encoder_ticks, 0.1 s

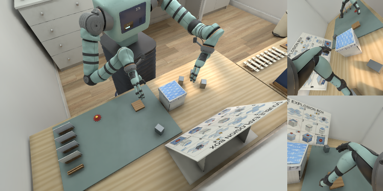R joints 17 31 -20 140 34 -121 125, 448 -217 134, 46 24 -86, 71 -68 18, 81, tips 13 -17 100, 18 94 101, 4 95 102. L joints 61 27 -26 84 96 -101 8, 560 57 155, -1 0 -100, -38 93 1, 81, tips 13 29 91, 18 -109 91, 3 -109 92. Torso joints 239. Base. Camera 850 -494 740, -49 34 -80, 63 77 -7
2244,2402,1821,3641,2437,672,3468,81,13,-17,100,18,94,101,4,95,102,2738,2352,1754,3002,3144,899,2144,81,13,29,91,18,-109,91,3,-109,92,239,0,0,2048

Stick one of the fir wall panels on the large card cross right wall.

2140,2466,1832,3666,2261,810,3560,81,13,-16,100,18,95,101,4,94,102,2770,2298,1740,2929,3187,883,2031,81,13,30,91,18,-107,91,3,-109,92,239,0,0,2048
